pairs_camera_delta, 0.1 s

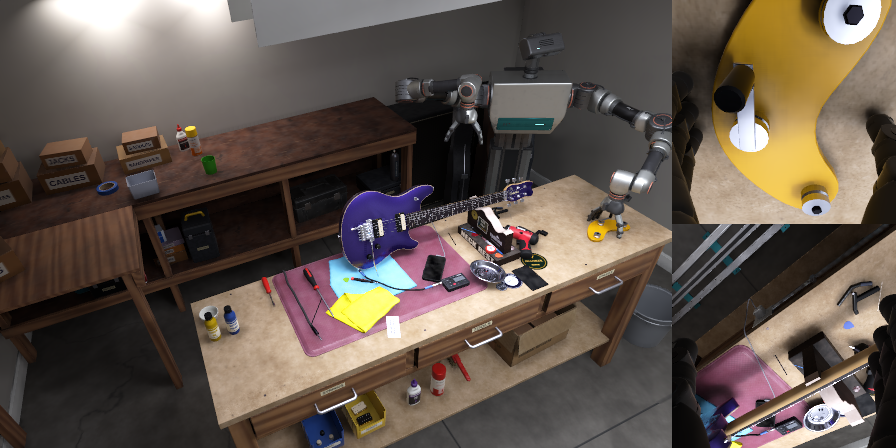R 573 -383 2073, 7 79 60, 98 5 -18, 126, tips 0 -75 145, 23 74 147, 0 74 147, -23 74 147. L 1180 8 2019, 7 79 60, 34 55 -76, 125, tips 0 72 145, 23 -70 147, 0 -71 147, -23 -71 147. Base. Camera 1331, -7 -79 -60

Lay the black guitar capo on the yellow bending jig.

R: position x=+0 y=+0 z=+0 rotation rx=-0.3 ry=-3.2 rz=-2.4 | L: position x=-2 y=-21 z=-16 grip=-20 thumb thumb_x=+0 thumb_y=-12 thumb_z=+0 index index_x=+0 index_y=+12 index_z=+0 middle middle_x=+0 middle_y=+11 middle_z=+0 ring ring_x=+0 ring_y=+12 ring_z=+0 | base forward=+0 left=+0 turn_left=+0.0
